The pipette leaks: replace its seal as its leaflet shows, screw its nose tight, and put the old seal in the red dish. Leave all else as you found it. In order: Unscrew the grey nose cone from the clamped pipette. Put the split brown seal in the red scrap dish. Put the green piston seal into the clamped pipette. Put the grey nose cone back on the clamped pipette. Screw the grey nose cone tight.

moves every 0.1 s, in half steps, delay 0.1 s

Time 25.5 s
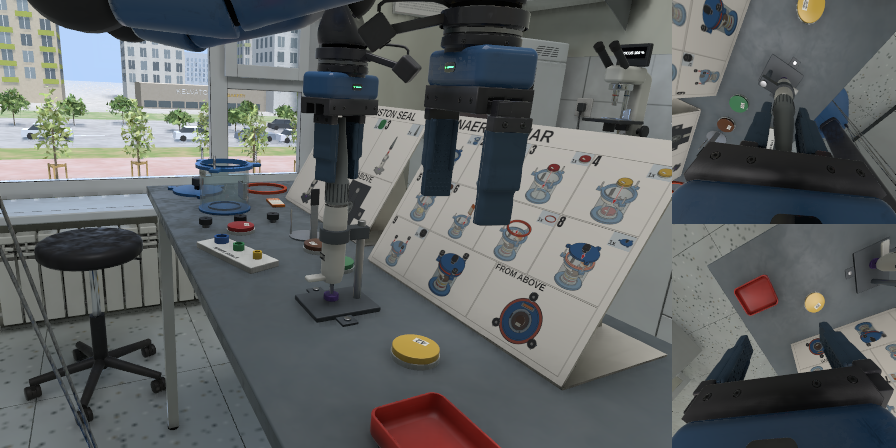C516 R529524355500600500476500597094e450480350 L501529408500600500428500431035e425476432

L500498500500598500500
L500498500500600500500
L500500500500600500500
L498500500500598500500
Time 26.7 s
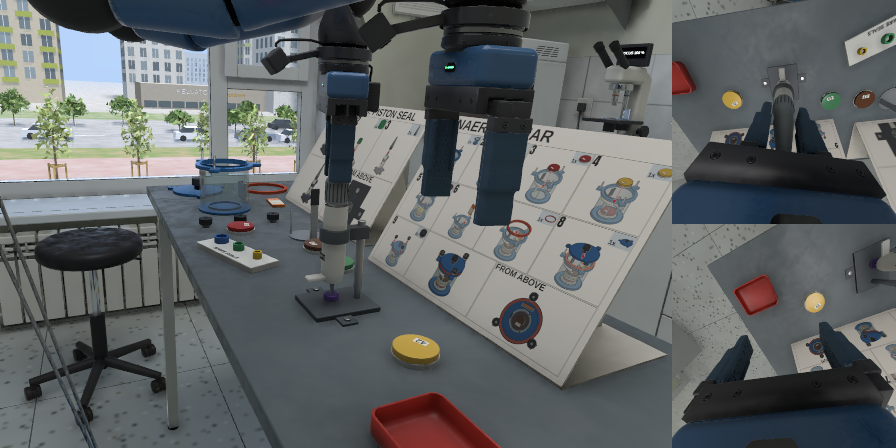C516 R529524355500600500476500597094e450480350 L501529408500600500495500600035e426476432

L498500500500600500500
L500500500500598500500
L500500500500598500500
L500498500500600500500
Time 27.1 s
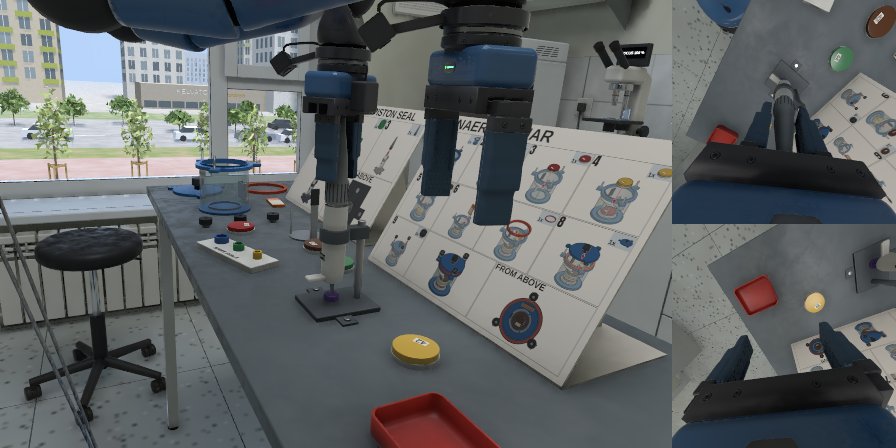C516 R529524355500600500476500597094e450480350 L501529408500600500565500576035e425476432

L500498500500600500500
L500500500500598500500
L500500500500592500500
L500498500500558500500
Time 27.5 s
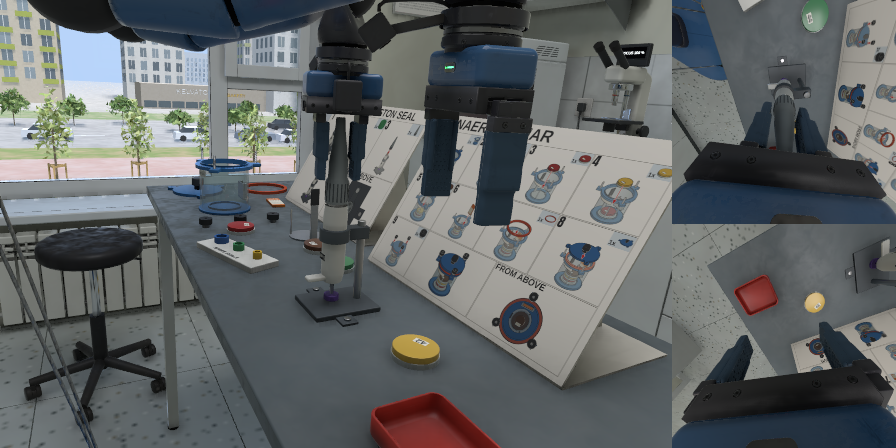C516 R529524355500600500476500597094e450480350 L501529408500600500600500509035e426476432

hold
hold
L498500500500500500465
hold
hold
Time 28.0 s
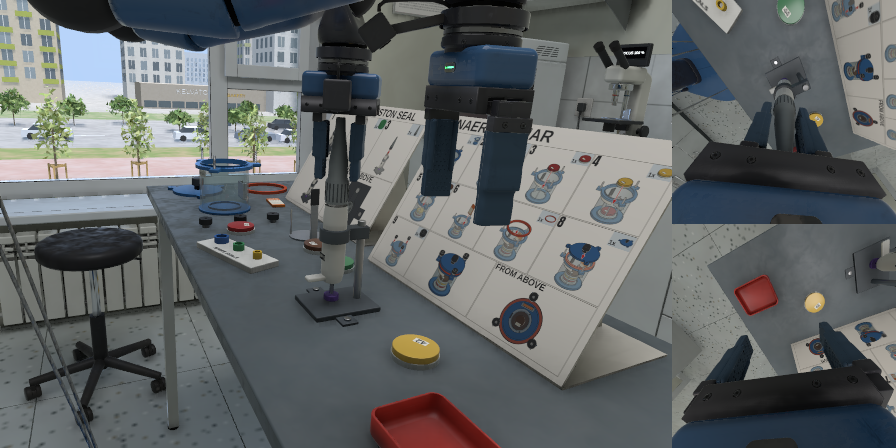C516 R529524355500600500476500597094e450480350 L501529408500600500599500483035e426476432

hold
hold
hold
hold
